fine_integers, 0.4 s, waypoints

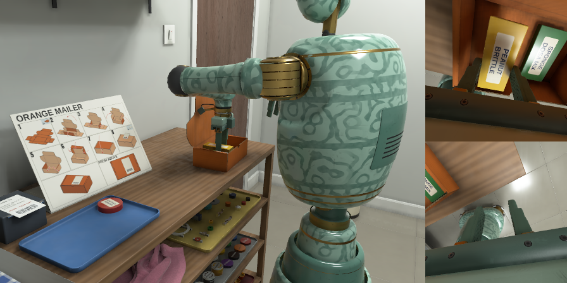R 434 -259 171, 16 0 -99, 3 -100 0, 40. L 459 28 80, 0 0 -100, 36 -93 0, 47. Base. Camera -484 1047 535, 66 -68 -30, -71 -70 3
43396,-25904,17132,-31289,-460,-2565,4011,45858,2849,8006,30879,5671,23,4713,0,0,0

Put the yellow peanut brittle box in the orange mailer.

43378,-25858,17154,-31286,-459,-2565,4010,46162,3098,2263,30803,5660,103,5713,1,15,-4
